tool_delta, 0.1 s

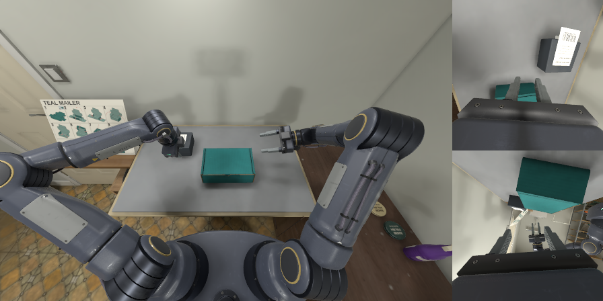R 168 505 463, -94 32 10, 0 29 -96, 70. L -209 515 422, -1 95 31, -1 -31 95, 30. Base. Head 0 50. Camera 1587, 0 77 64, 100 0 0

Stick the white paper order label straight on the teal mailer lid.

R500500500500500500500 L500500500 B497555500 E500500
